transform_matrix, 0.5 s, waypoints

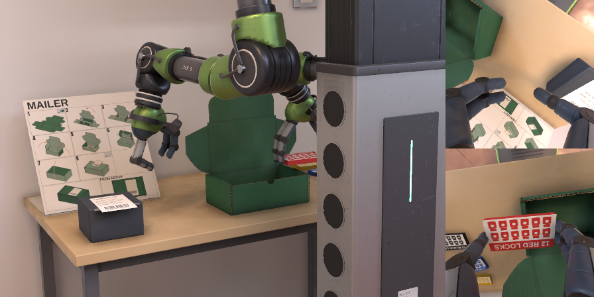R 354 -110 112, 4 1 -100, 3 100 1, 105, tips 0 -60 148, 12 62 148, -12 62 148. L 355 272 138, 27 -28 -92, -41 83 -37, 40, tips 0 29 130, 12 -28 131, -12 -28 130. Base. Camera -1144 843 492, 88 -43 -20, -44 -90 -3
right matrix: -0.999 0.030 0.043 0.354 0.031 0.999 0.013 -0.110 -0.043 0.014 -0.999 0.112; gripper: 0.105; thumb: 0.000 -0.060 0.148; index: 0.012 0.062 0.148; middle: -0.012 0.062 0.148
left matrix: -0.872 -0.409 0.270 0.355 -0.477 0.835 -0.276 0.272 -0.113 -0.369 -0.923 0.138; gripper: 0.040; thumb: 0.000 0.029 0.130; index: 0.012 -0.028 0.131; middle: -0.012 -0.028 0.130
base: 0.000 0.000 0.000

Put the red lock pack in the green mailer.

right matrix: -1.000 -0.016 0.015 0.372 -0.016 1.000 0.021 0.005 -0.015 0.021 -1.000 0.060; gripper: 0.090; thumb: 0.000 -0.051 0.149; index: 0.012 0.054 0.149; middle: -0.012 0.054 0.149
left matrix: -0.872 -0.408 0.270 0.355 -0.477 0.835 -0.276 0.272 -0.113 -0.370 -0.922 0.138; index: 0.012 -0.029 0.130; middle: -0.012 -0.029 0.130
